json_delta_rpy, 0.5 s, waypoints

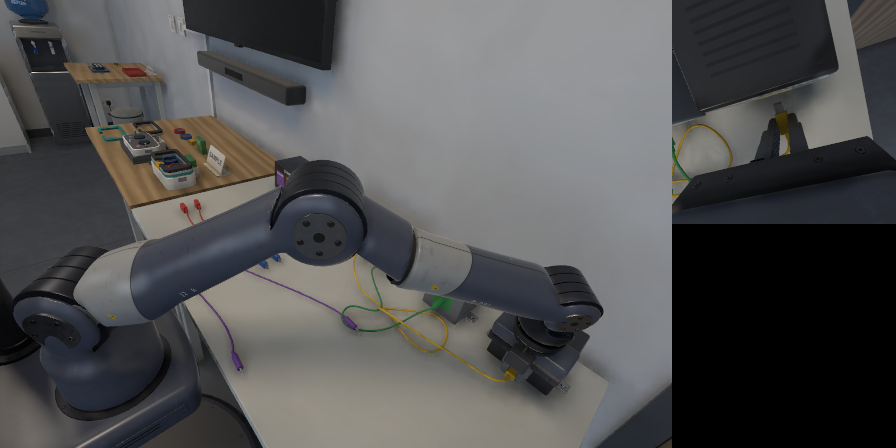R 593 -432 48, 25 0 -97, -2 -100 0, 15. Base. Camera 95 -448 550, 58 60 -55, 76 -65 10

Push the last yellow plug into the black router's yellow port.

{"arm": {"position": {"x": 13.4, "y": 1.0, "z": -0.9}, "rotation": {"roll": -0.2, "pitch": -0.3, "yaw": 0.0}, "grip": 0.07}}
